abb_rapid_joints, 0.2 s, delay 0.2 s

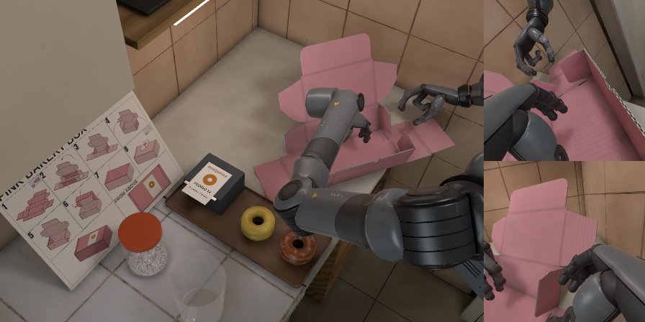R joints -7 39 -1 97 92 -45 -8, 522 -287 978, 7 74 -67, 99 2 13, 45, tips 17 16 123, 26 77 124, 6 77 124, -13 40 67. L joints 44 20 -56 79 72 -58 -41, 533 -78 958, -1 -2 -100, 0 100 -2, 87, tips 17 5 124, 28 -99 125, 6 -99 125, -13 -40 66. Torso joints 850. Base. Camera -93 639 1995, 54 -32 -78, -51 -86 1
T_ROB_R: MoveAbsJ [-6.7,39.3,-1.3,96.6,91.6,-45.4,-7.8], vmax, fine, tool0;
T_ROB_R: g_MoveTo 44.6;
T_ROB_R: Set_thumb [16.5,16.2,123.3];
T_ROB_R: Set_index [26.3,77.2,124.4];
T_ROB_R: Set_middle [5.6,77.4,124.2];
T_ROB_R: Set_ring [-13.1,40.1,66.6];
T_ROB_L: MoveAbsJ [44.3,20.1,-56.4,78.9,71.9,-57.7,-41.1], vmax, fine, tool0;
T_ROB_L: g_MoveTo 87.3;
T_ROB_L: Set_thumb [17.1,4.9,123.8];
T_ROB_L: Set_index [28.3,-98.6,124.8];
T_ROB_L: Set_middle [5.6,-99.4,124.7];
T_ROB_L: Set_ring [-13.1,-40.3,66.2];
Set_torso [849.5];
Set_base [0.0,0.0,0.0];

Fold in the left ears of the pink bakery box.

T_ROB_R: MoveAbsJ [-6.0,43.7,-3.2,103.4,89.8,-50.5,-14.4], vmax, fine, tool0;
T_ROB_R: g_MoveTo 53.6;
T_ROB_R: Set_thumb [16.5,10.2,123.3];
T_ROB_R: Set_index [26.5,82.9,124.4];
T_ROB_R: Set_middle [5.6,82.7,124.3];
T_ROB_R: Set_ring [-13.1,40.1,66.7];
T_ROB_L: MoveAbsJ [39.4,29.0,-51.1,94.2,71.0,-60.7,-27.5], vmax, fine, tool0;
T_ROB_L: g_MoveTo 85.1;
T_ROB_L: Set_thumb [17.2,4.8,123.8];
T_ROB_L: Set_index [28.3,-97.5,124.8];
T_ROB_L: Set_middle [5.6,-97.1,124.6];
T_ROB_L: Set_ring [-13.2,-40.3,66.4];
Set_base [-0.2,0.0,0.0];
